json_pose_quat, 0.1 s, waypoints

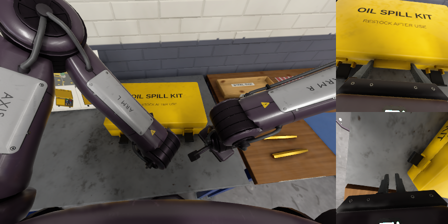R 341 -166 91, 28 -12 -95, 80 57 16, 16. L 422 52 74, 71 2 -70, 3 -100 0, 100. Base. Head 0 52. Camera 129 -1 580, 62 0 -78, 0 -100 0
{"right": {"position": [0.341, -0.166, 0.091], "rotation": [0.152, 0.463, 0.873, 0.013], "gripper": 0.016}, "left": {"position": [0.422, 0.052, 0.074], "rotation": [0.006, -0.922, -0.012, -0.387], "gripper": 0.100}, "base": [0.000, 0.000, 0.000], "head": [0.000, 0.899]}

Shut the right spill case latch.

{"right": {"position": [0.341, -0.153, 0.083], "rotation": [0.197, 0.377, 0.905, 0.017], "gripper": 0.013}, "left": {"position": [0.422, 0.052, 0.072], "rotation": [0.006, -0.921, -0.014, -0.389], "gripper": 0.098}, "head": [0.005, 0.897]}
